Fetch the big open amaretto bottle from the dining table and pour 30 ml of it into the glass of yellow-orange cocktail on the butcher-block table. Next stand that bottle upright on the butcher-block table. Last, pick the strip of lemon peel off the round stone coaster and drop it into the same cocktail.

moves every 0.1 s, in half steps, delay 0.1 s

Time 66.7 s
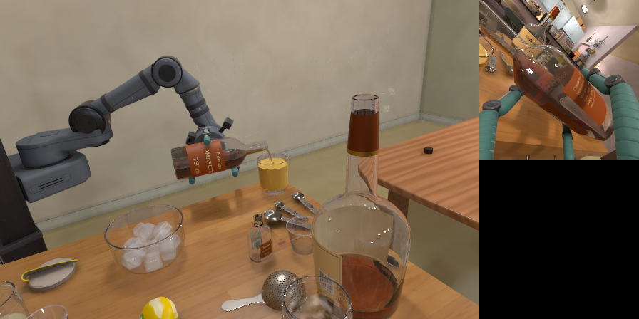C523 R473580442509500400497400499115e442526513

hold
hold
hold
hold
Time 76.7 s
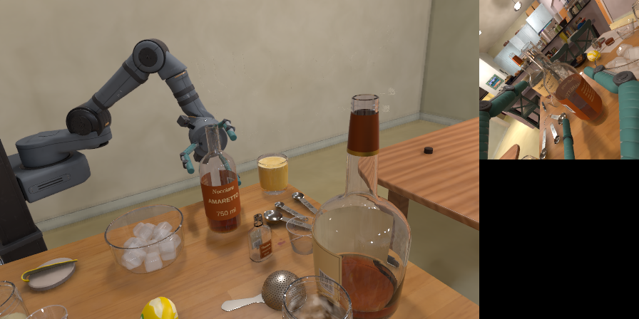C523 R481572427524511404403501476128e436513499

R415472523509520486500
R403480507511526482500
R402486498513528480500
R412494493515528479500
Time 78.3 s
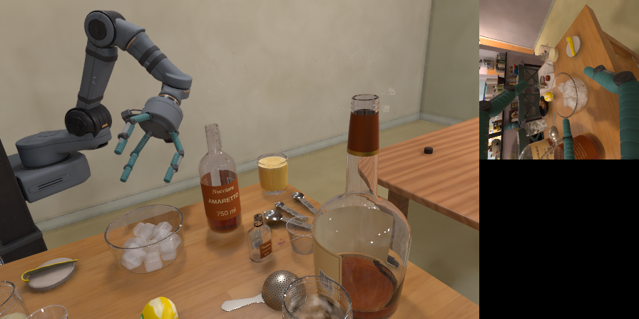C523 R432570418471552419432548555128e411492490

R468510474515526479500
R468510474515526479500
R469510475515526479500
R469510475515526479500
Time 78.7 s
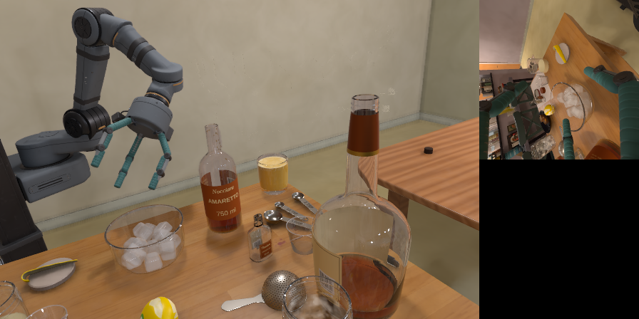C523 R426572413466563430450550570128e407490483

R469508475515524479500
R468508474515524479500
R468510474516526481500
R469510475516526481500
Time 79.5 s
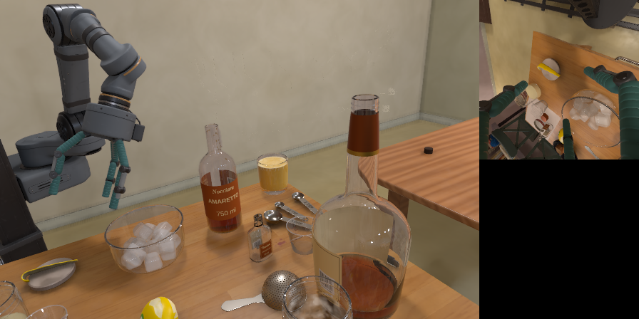C523 R412576402468587463501539592128e396488468

R471508474515526479500
R471508474513526480500
R472508476513524480500
R472510476515526479500
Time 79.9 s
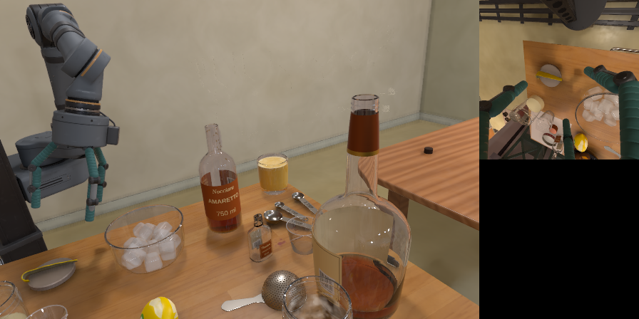C523 R405578396477595478525528593128e391488459

R471508474515526479500
R471508474515526479500
R472508476515526479500
R473508477513524480500
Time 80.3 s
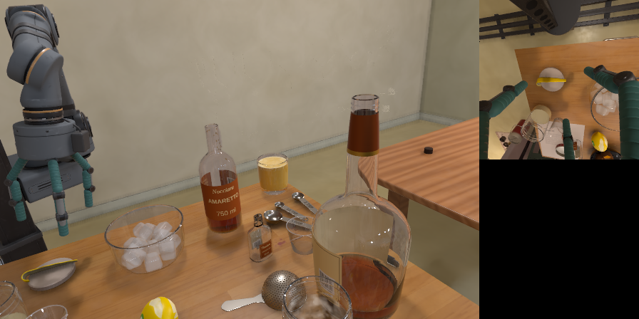C523 R399580391489599492546512588128e385488450

R478506481511520484500
R485504486506514488500
R491502492504508492500
hold
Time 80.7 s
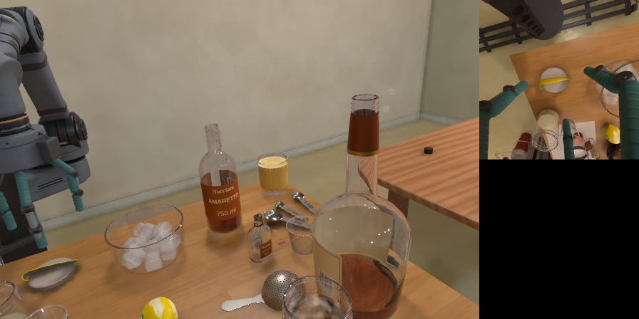C523 R395581387500600500558500581128e380489442

hold
hold
R498500501
R498502501500500500460
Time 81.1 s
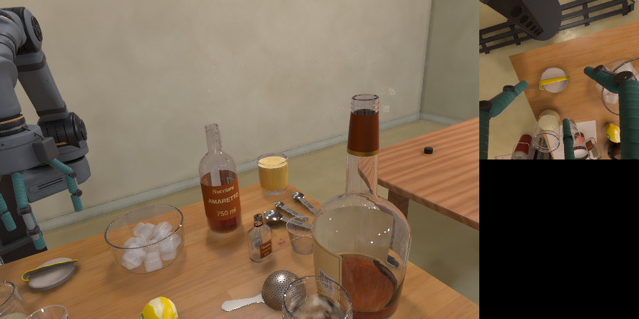C523 R395581387501600500559499581128e379489441

R500514503500502500460
R499528506500502500460
R500542507500500500460
R502552509500500500460
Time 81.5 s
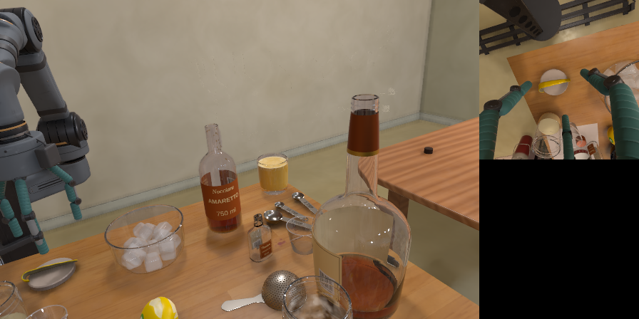C523 R395585388501600501559499581109e379490441

R499552506500502500460
R500546503500502500460
R500536500
R501528502
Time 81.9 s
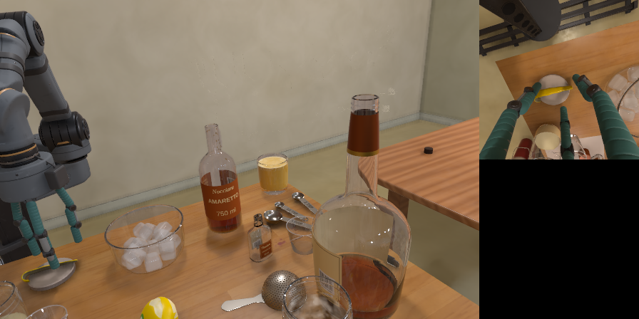C523 R395596389500600501560499580073e381492438

R500516503
R498506501
hold
hold
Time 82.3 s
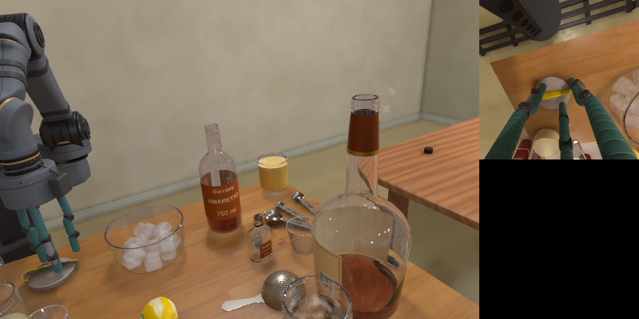C523 R394599389500600501560499580056e382493437

hold
hold
R502500499
hold
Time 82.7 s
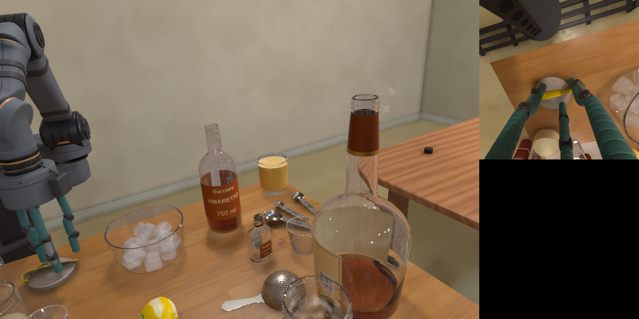C523 R394599389500600501560499580056e382493437

R502500499
hold
hold
hold
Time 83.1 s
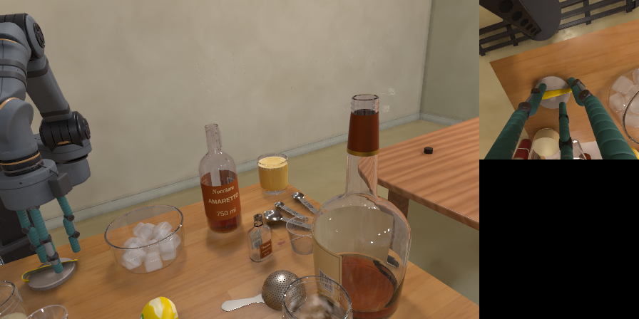C523 R395599389500600501560499580056e382493437

R500502500
R500506500
R500508500
R500508500
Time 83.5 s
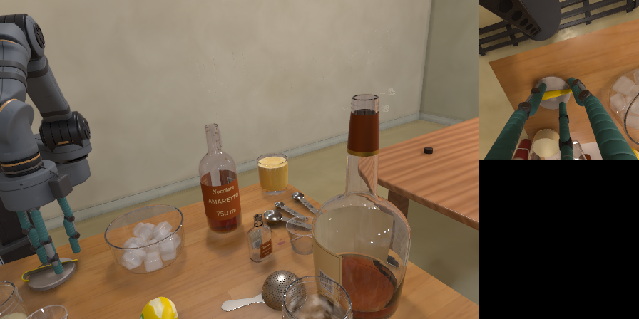C523 R395600389500600501560499580056e382493436

R500506500
R500506500
R500506500
R501508502
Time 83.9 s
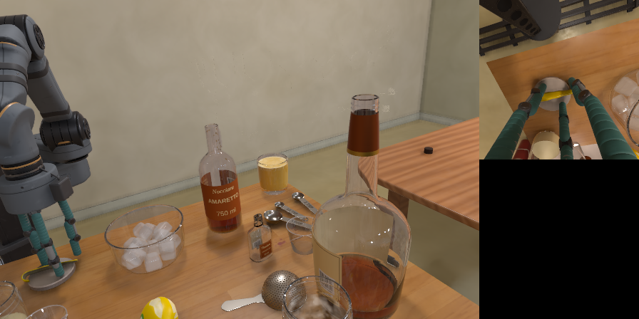C523 R395601389500600501560499580056e382493436

R501508502
R500500500
hold
hold
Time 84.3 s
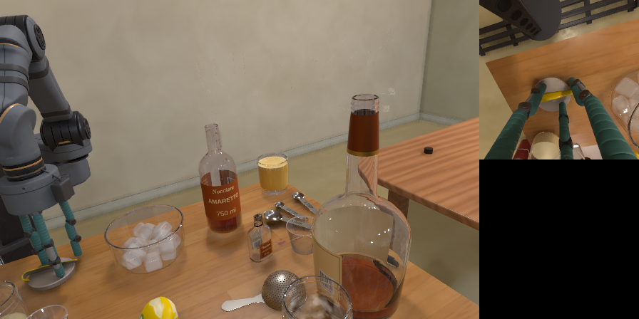C523 R395602389500600501560499580056e383494436

hold
hold
hold
R500500500500500500460
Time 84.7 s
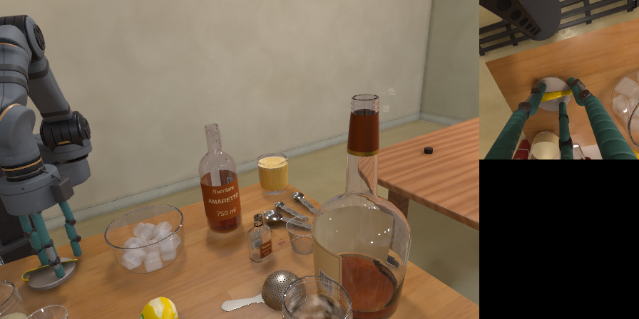C523 R395602389500600501560499580056e383494435

R500500500500500500460
R500500500500500500460
R500500500500500500460
R500500500500500500463
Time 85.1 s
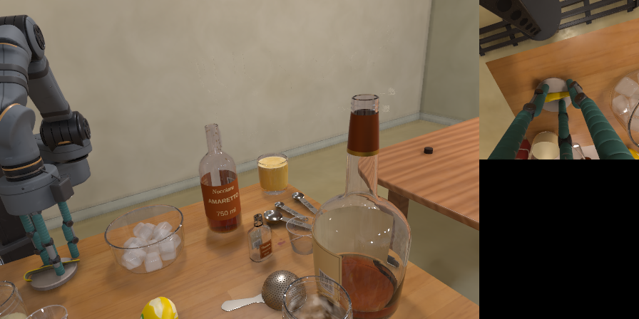C523 R395602389500600501560499580041e383494435

hold
hold
hold
hold
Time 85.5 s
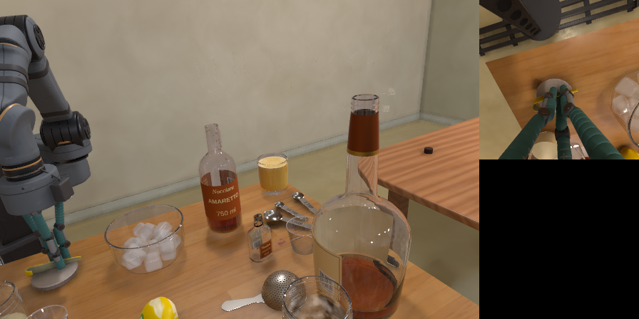C523 R395602389500600501560499580010e383494436

hold
hold
R500500500500500500497
hold
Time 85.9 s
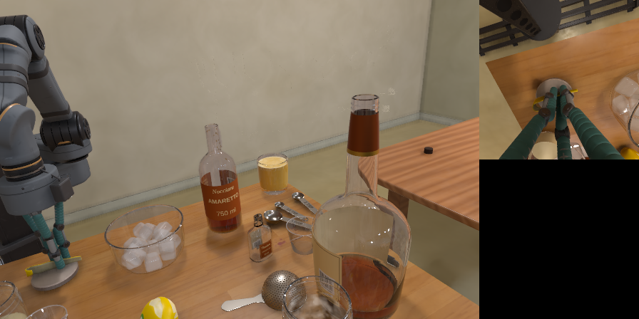C523 R395602389500600501560499580008e383494436

R500488500
R500474500
R500456500
R500442500
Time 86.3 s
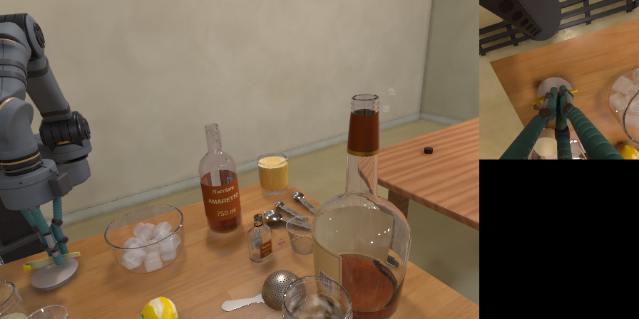C523 R395598389500600501560499580007e382493437

R500438500
R500442500
R500454500
R500468500
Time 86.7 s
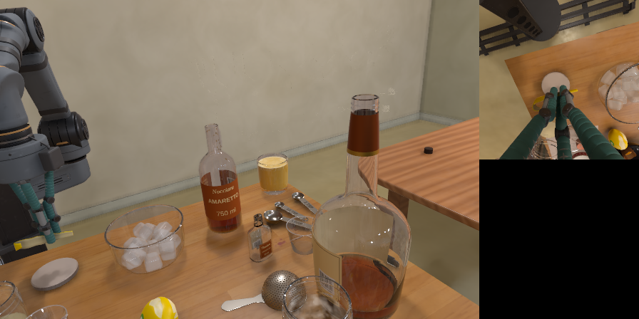C523 R395585389501600500560499580007e380490442

R500484500
hold
hold
hold
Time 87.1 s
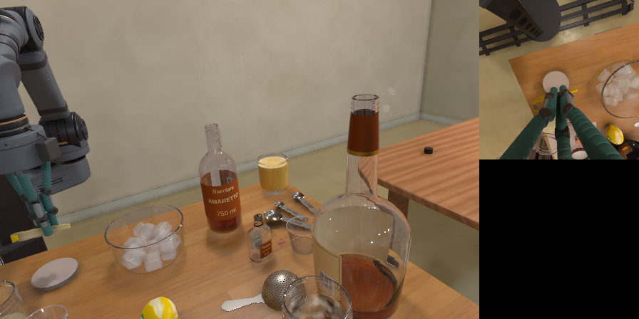C523 R395582389500600501560499580007e379489443

hold
R513494510502502496500
R529488523504506489500
R547480540507508482500
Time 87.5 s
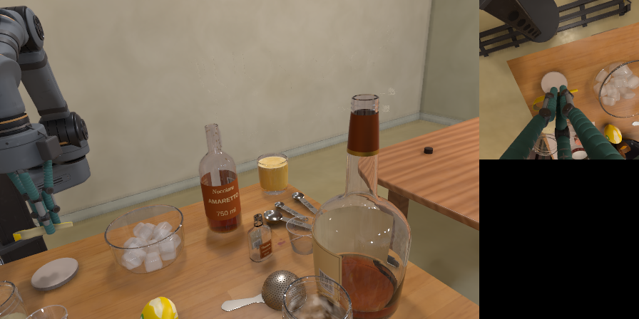C523 R397581390503600502561497579007e379489443

R561474552509512478500
R570470558511514474500
R576468563514514472500
R578468562514514472500
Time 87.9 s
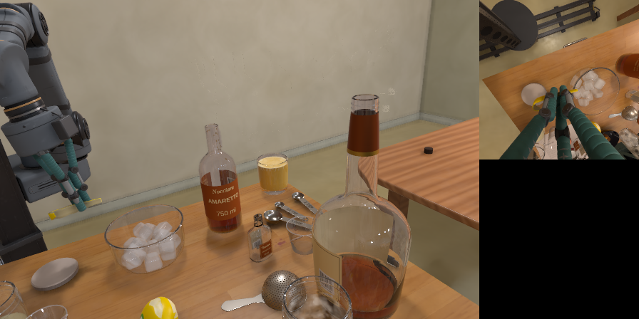C523 R409576400518598506565484574007e379487450

R579466563513514470500
R579466563513516470500
R576466563511514472500
R576466563513514470500
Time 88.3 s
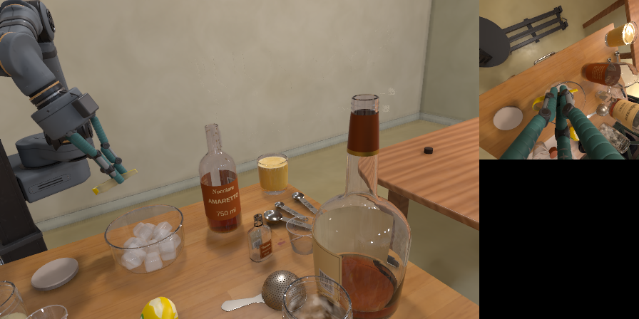C523 R428568415542590512567460562007e379485459

R576464563514516472500
R578464562514516472500
R579464563513514470500
R578464562513514470500
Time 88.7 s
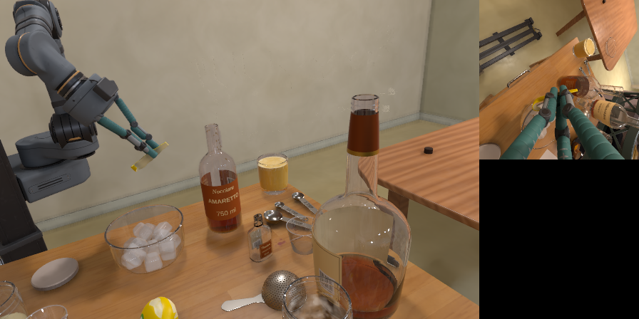C523 R443561427559580514564443551007e379484469

R575466561511514472500
R577468560511514472500
R577470557513516470500
R578478552513516470500
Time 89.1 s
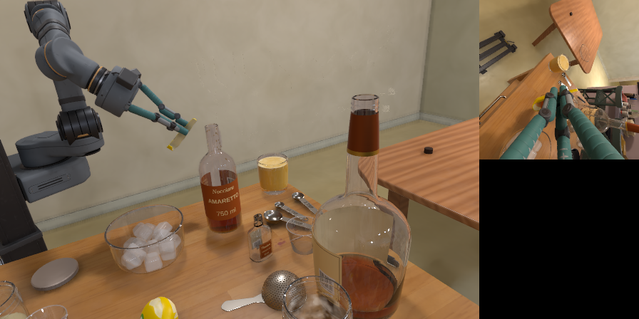C523 R461553440576564513555426539007e379483480

R581488545512514469500
R580500538512514469500
R580510530513516470500
R579520523511516472500
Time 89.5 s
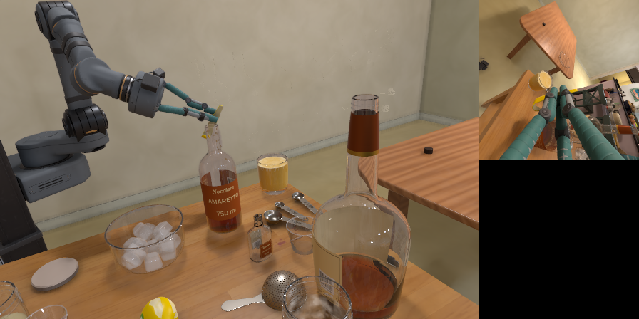C523 R481550451591541508538411524007e384484483

R579528516511516472500
R582538509513516470500
R581540505511516472500
R575540504510516473500
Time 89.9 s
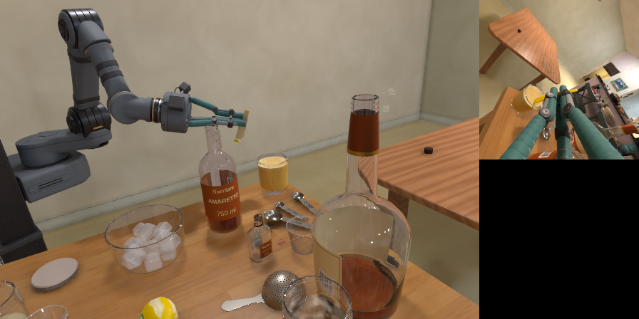C523 R496556454597523501522403513007e400490477

R565536507509514476500
R546528505507510482500
R532518503503506488500
R516508501502504493500
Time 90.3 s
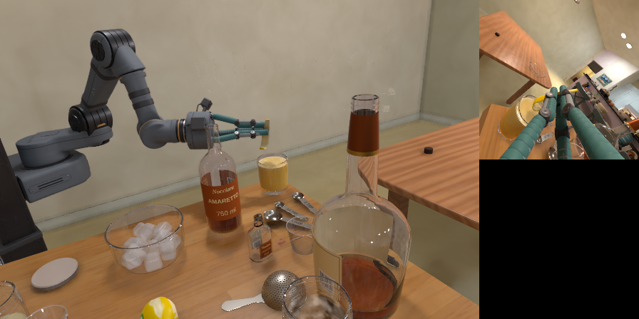C523 R511564455600505492505400504007e418504475

hold
hold
hold
R499514496
